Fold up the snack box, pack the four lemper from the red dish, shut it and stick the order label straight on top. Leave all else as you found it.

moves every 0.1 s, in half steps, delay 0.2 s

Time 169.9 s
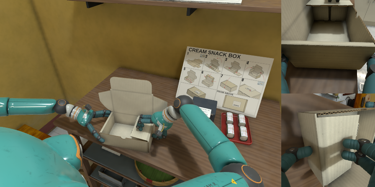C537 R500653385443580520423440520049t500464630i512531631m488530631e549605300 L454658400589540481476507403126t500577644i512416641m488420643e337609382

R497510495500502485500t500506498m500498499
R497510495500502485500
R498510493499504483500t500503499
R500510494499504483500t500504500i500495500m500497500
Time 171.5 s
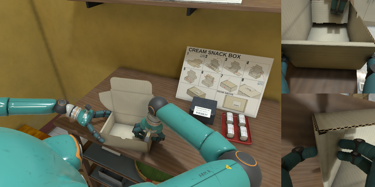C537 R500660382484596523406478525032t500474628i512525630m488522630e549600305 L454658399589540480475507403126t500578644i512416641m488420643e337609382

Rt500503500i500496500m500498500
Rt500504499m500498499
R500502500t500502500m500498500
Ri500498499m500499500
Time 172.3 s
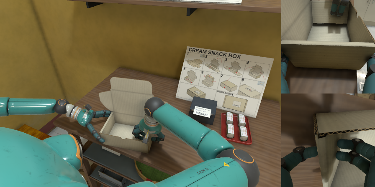C537 R500660382488597523405483525029t500476629i512523630m488520630e548600306 L454658399589541480475507403126t500578644i512416641m488420643e337609382

R503512499501500498500
R505514497503500497500m500501500
R505514497504498495500
R507514498
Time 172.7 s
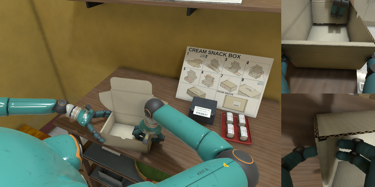C537 R501662382489597524405483525029t500475629i512523630m488521631e548600306 L454658399589540480475507403126t500578644i512416641m488420643e337609382

R507514498503498497500t500499500i500499500
R507512498503500497500
R504510499503500497500i500501500m500502500 Li500505502m500504501
hold
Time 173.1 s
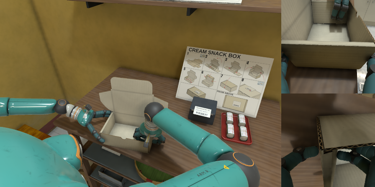C537 R502665381491596526404485523030t500475629i512523630m488522631e548601305 L455658399589540480476507403126t500578644i512416642m488420644e337609382

R500504500m500502500
hold
R500500500 L500500500
Rt500502500i500501500m500498500
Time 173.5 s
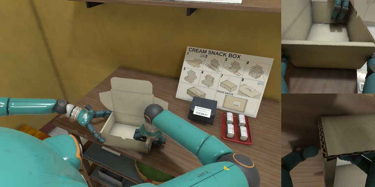C537 R502665381492596527404486523032t500475629i512525630m488524631e548602304 L455658399589541480476507403126t500578644i512417641m488420643e338609382

Rt500506500i500500501m500495500
Ri500500501
Ri500499500m500500499
Rt500502500i500500499m500501499
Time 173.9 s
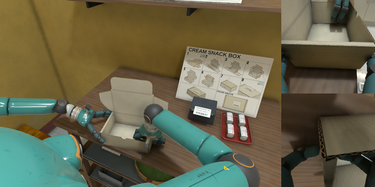C537 R502665381492596527404486523029t500478629i512526631m488523631e548602304 L455658399589541480476507403126t500577644i512417641m488420643e338609383

Rt500501498i500496498m500495498
Rt500506495i500491496m500489496
Rt500512492i500486494m500485493
Rm500487494
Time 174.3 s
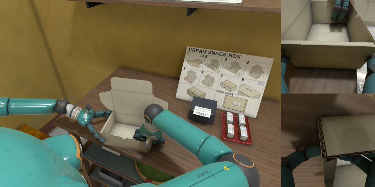C537 R502665381493596527404486523026t500480629i512524630m488522630e548602304 L455658399589541480476507403126t500577644i512417641m488420643e338609382

Rt500513493i500490497m500488495
Rm500488495
R500500500503498503500t500514493i500490497m500488495
R500498500505498506500t500514493m500488495
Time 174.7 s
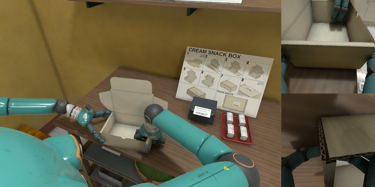C537 R502665381493596527404486523020t500482628i512519629m488518629e548602304 L455658399589541480476507403126t500577644i512416641m488420643e337609382

R501496498506498506500
R501496498508496507500t500514492i500491497m500488495
R501498498508496509500
R500498500506496508500
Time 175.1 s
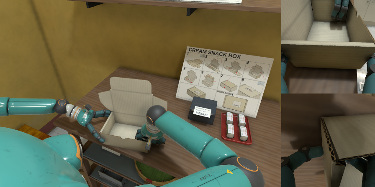C537 R503665381489595530404482522014t500485628i512516629m488515629e549602302 L454658400589541480476507403126t500577644i512416641m488420643e337609382

R500498500505498506500t500514492i500491497m500488495
hold
Ri500492498m500488495
Rt500513493i500493498m500489495
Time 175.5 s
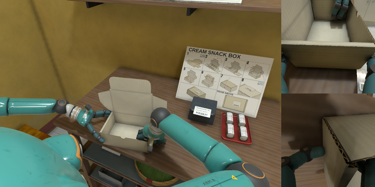C537 R503665381485593533404478519008t500487628i512513628m488512629e551602299 L454658400589541480476507403126t500577644i512416641m488420643e337609382

Rm500488494
Rt500514492i500492497
Rt500514491m500487493
hold
hold
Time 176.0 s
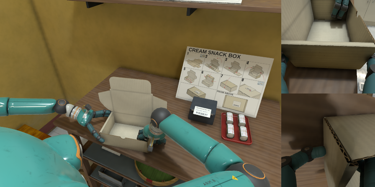C537 R503665381485593533404478519006t500488628i512512630m488511631e551602298 L454658400589541480476507403126t500577644i512416641m488420643e337609382

R496500501503498505500t500512492i500493497m500488493
R496500501505496510500t500509495i500496498m500491495
R496500501506494514500t500507496i500498499m500493496
R496500501507494517500t500505497i500500499m500494496
R496500501508494515500t500504498i500500499m500495497
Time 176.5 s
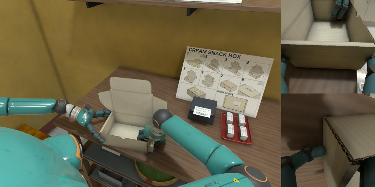C537 R503665381481592535405473517006t500488629i512512630m488511631e551603297 L454658400589541480476507403126t500577644i512416641m488420643e337609382

R496500501507496513500t500503499i500501500m500496497
hold
Rt500503499m500496497
hold
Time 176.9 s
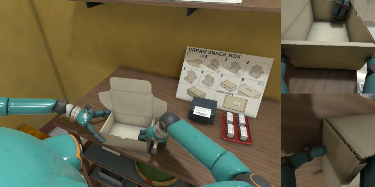C537 R503665381471588538408464513009t500487629i512514631m488512632e552604293 L454658400589541480475507403126t500577644i512416641m488420643e337609382

Rt500502499
Ri500499499m500497497 Lt500495502i500504502m500504502
Lt500498501i500501501m500501501
Lt500501500i500499500m500499500
Rt500502500 Lt500502499i500498499m500498499
Lt500503498i500498498m500497498
Lt500504497i500496496m500496496
Lt500516488i500488491m500488491
Lt500519486i500482487m500484490
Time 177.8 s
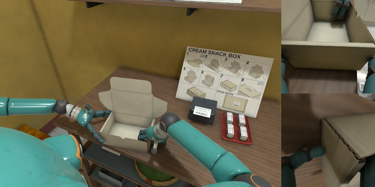C537 R502665381471588538408464513010t500486629i512514630m488512631e552604293 L454658400589541480476507403126t500580642i512413639m488417642e337609382

Li500489493
Lt500507494i500497498
Lm500498498
hold
